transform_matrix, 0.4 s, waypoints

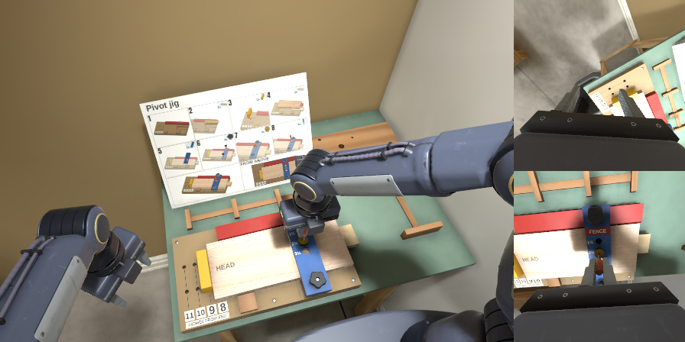R 369 29 990, 2 0 -100, 0 -100 0, 12. L 330 393 1040, 0 0 -100, 81 -59 0, 73. Base. Camera 81 177 1673, 57 -10 -82, -23 -97 -4
right matrix: 1.000 0.003 0.016 0.369 0.003 -1.000 -0.001 0.029 0.016 0.001 -1.000 0.990; gripper: 0.012
left matrix: 0.585 0.811 0.000 0.330 0.811 -0.585 -0.003 0.393 -0.003 0.002 -1.000 1.040; gripper: 0.073
base: 0.000 0.000 0.000

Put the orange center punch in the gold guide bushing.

right matrix: 1.000 0.003 0.017 0.369 0.003 -1.000 0.001 0.028 0.017 -0.001 -1.000 0.979; gripper: 0.000
left matrix: 0.585 0.811 0.000 0.329 0.811 -0.585 -0.003 0.393 -0.003 0.002 -1.000 1.040
